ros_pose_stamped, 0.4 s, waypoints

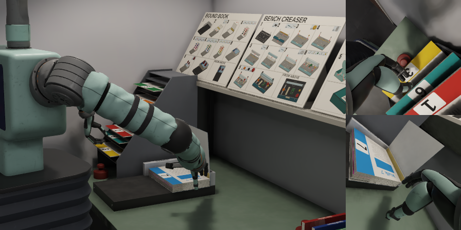R 586 -67 909, 28 19 -94, 78 52 34, 69, tips 13 -2 105, 18 80 105, 3 80 105. L 480 401 983, 81 -16 -56, 55 -11 83, 12, tips 12 -27 104, 17 -51 105, 3 -52 105. Base. Camera -561 -1433 1507, 59 78 -20, 80 -60 0
right_pose: {position: {x: 0.5858, y: -0.0674, z: 0.9089}, orientation: {x: 0.465, y: 0.868, z: 0.154, w: 0.081}}
right_gripper: {position: 0.0695}
right_thumb: {thumb_x: 0.0127, thumb_y: -0.0018, thumb_z: 0.1047}
right_index: {index_x: 0.0181, index_y: 0.0803, index_z: 0.1051}
right_middle: {middle_x: 0.0031, middle_y: 0.0803, middle_z: 0.1051}
left_pose: {position: {x: 0.4799, y: 0.4006, z: 0.9832}, orientation: {x: 0.681, y: 0.561, z: 0.299, w: 0.363}}
left_gripper: {position: 0.0118}
left_thumb: {thumb_x: 0.0124, thumb_y: -0.0271, thumb_z: 0.1042}
left_index: {index_x: 0.0171, index_y: -0.0514, index_z: 0.1048}
left_middle: {middle_x: 0.0032, middle_y: -0.0516, middle_z: 0.1052}
base: {forward: 0.0000, left: 0.0000, turn_left: 0.000}

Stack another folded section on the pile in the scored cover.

right_pose: {position: {x: 0.5865, y: -0.0673, z: 0.9085}, orientation: {x: 0.465, y: 0.868, z: 0.155, w: 0.080}}
right_gripper: {position: 0.0696}
right_thumb: {thumb_x: 0.0128, thumb_y: -0.0017, thumb_z: 0.1047}
right_index: {index_x: 0.0181, index_y: 0.0805, index_z: 0.1051}
right_middle: {middle_x: 0.0032, middle_y: 0.0805, middle_z: 0.1051}
left_pose: {position: {x: 0.5130, y: 0.3947, z: 0.9832}, orientation: {x: 0.681, y: 0.561, z: 0.299, w: 0.364}}
left_gripper: {position: 0.0070}
left_thumb: {thumb_x: 0.0124, thumb_y: -0.0301, thumb_z: 0.1042}
left_index: {index_x: 0.0181, index_y: -0.0494, index_z: 0.1048}
left_middle: {middle_x: 0.0032, middle_y: -0.0476, middle_z: 0.1052}
